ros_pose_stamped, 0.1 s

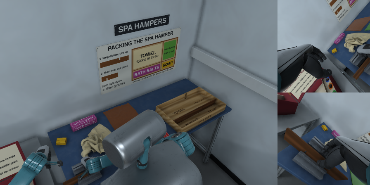R 442 62 90, 6 -1 -100, 99 -13 6, 25, tips 15 27 124, 21 67 125, 4 67 125. L 456 233 323, 16 -6 -98, -93 33 -17, 40, tips 15 -19 124, 21 -74 125, 4 -74 125. Base. Camera -273 306 1200, 60 -53 -60, -65 -76 2
right_pose: {position: {x: 0.4420, y: 0.0621, z: 0.0901}, orientation: {x: 0.751, y: 0.659, z: 0.019, w: 0.023}}
right_gripper: {position: 0.0255}
right_thumb: {thumb_x: 0.0153, thumb_y: 0.0265, thumb_z: 0.1242}
right_index: {index_x: 0.0206, index_y: 0.0673, index_z: 0.1250}
right_middle: {middle_x: 0.0043, middle_y: 0.0667, middle_z: 0.1253}
left_pose: {position: {x: 0.4562, y: 0.2326, z: 0.3226}, orientation: {x: -0.574, y: 0.814, z: -0.070, w: 0.051}}
left_gripper: {position: 0.0402}
left_thumb: {thumb_x: 0.0152, thumb_y: -0.0192, thumb_z: 0.1242}
left_index: {index_x: 0.0211, index_y: -0.0742, index_z: 0.1255}
left_middle: {middle_x: 0.0040, middle_y: -0.0745, middle_z: 0.1254}
base: {forward: 0.0000, left: 0.0000, turn_left: 0.000}

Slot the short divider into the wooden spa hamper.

right_pose: {position: {x: 0.4412, y: 0.0627, z: 0.0761}, orientation: {x: 0.751, y: 0.659, z: 0.020, w: 0.023}}
right_gripper: {position: 0.0241}
right_thumb: {thumb_x: 0.0153, thumb_y: 0.0275, thumb_z: 0.1242}
right_index: {index_x: 0.0206, index_y: 0.0667, index_z: 0.1250}
right_middle: {middle_x: 0.0043, middle_y: 0.0670, middle_z: 0.1253}
left_thumb: {thumb_x: 0.0153, thumb_y: -0.0189, thumb_z: 0.1242}
left_index: {index_x: 0.0211, index_y: -0.0738, index_z: 0.1255}
left_middle: {middle_x: 0.0040, middle_y: -0.0746, middle_z: 0.1252}
base: {forward: 0.0001, left: -0.0002, turn_left: 0.000}
